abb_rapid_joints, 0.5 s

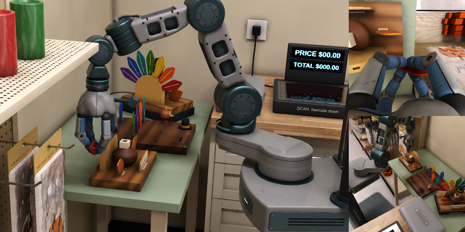R joints 44 -50 17 101 -6 61 -20, 561 -47 123, 1 5 -100, 85 53 4, 5, tips 0 -12 155, 12 0 156, 0 12 156, -12 0 156. Torso joints 581. Camera 461 1396 721, -7 -94 -33, -100 6 4
MoveAbsJ [43.5,-50.4,16.8,100.5,-6.2,61.3,-19.7], vmax, fine, tool0;
g_MoveTo 5.5;
Set_thumb [0.0,-12.3,155.4];
Set_index [11.9,0.0,156.4];
Set_middle [0.0,12.2,156.4];
Set_ring [-12.0,0.0,156.2];
Set_torso [581.1];

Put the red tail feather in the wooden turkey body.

MoveAbsJ [43.8,-51.1,16.7,101.4,-4.4,60.4,-21.3], vmax, fine, tool0;
g_MoveTo 0.0;
Set_thumb [0.0,-0.9,148.9];
Set_index [-8.4,0.0,143.7];
Set_middle [0.0,-8.3,143.8];
Set_ring [7.5,0.0,144.2];
